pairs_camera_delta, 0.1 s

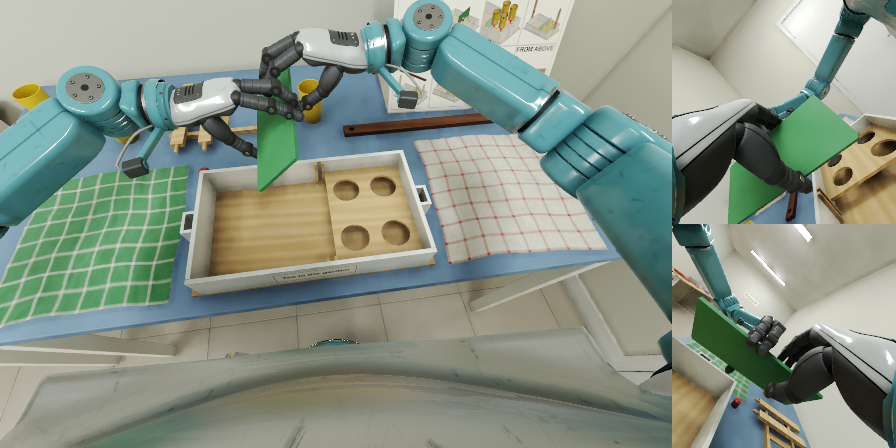R -82 -202 420, -70 42 58, -70 -26 -66, 38, tips 15 21 125, 21 73 125, 4 73 125. L -97 -140 413, 70 26 66, -70 42 58, 90, tips 15 4 124, 21 -101 125, 4 -100 125. Base. Camera 489, 0 -47 -88

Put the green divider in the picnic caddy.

R: position x=-1 y=+1 z=+1 rotation rx=+0.0 ry=-0.1 rz=-0.2 thumb thumb_x=+0 thumb_y=+0 thumb_z=+0 index index_x=+0 index_y=+0 index_z=+0 middle middle_x=+0 middle_y=+0 middle_z=+0 | L: position x=+0 y=+0 z=+0 grip=-14 thumb thumb_x=+1 thumb_y=-23 thumb_z=+2 index index_x=-1 index_y=+15 index_z=+3 middle middle_x=+0 middle_y=+7 middle_z=+0
